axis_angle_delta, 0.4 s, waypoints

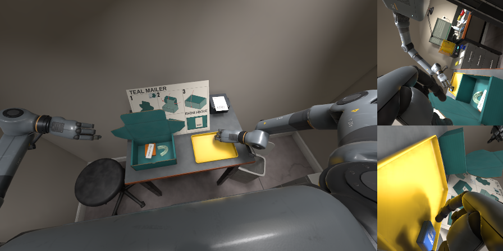R 489 -263 884, 67 1 -74, 8 99 9, 33, tips 17 13 123, 27 80 125, 6 44 75, -13 40 67. L 467 332 1096, 32 -50 -81, 48 82 -32, 17, tips 17 -23 123, 26 -69 125, 6 -44 75, -13 -40 67. Base. Head -9 57. Camera 119 -10 1616, 53 -8 -84, -15 -99 0

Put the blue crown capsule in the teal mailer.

right position: 0.0 0.0 -1.7; gripper: 3.3; thumb: 0.0 0.0 0.0; index: 0.0 0.0 0.0; middle: 0.0 0.0 0.1; ring: 0.0 0.0 0.1
left position: 0.0 0.0 0.0; thumb: 0.0 0.0 0.0; index: 0.0 0.0 0.0; middle: 0.0 0.0 0.0; ring: 0.0 0.0 -0.1
base: 0.0 0.0 0.0
head: 0.1 -0.1
